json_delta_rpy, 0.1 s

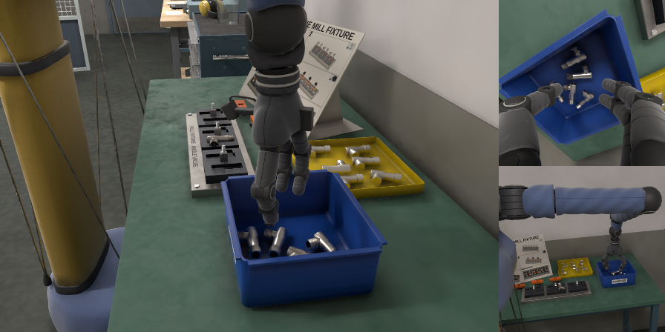R 547 -706 104, 7 1 -100, 42 91 4, 68, tips 0 -46 177, 15 45 178, -15 44 178. Base. Camera 485 -1256 456, 2 88 -47, 100 -2 0

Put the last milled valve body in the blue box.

{"arm": {"position": {"x": -6.4, "y": 20.0, "z": 6.3}, "rotation": {"roll": 0.0, "pitch": 0.1, "yaw": 6.4}, "grip": 0.44}}
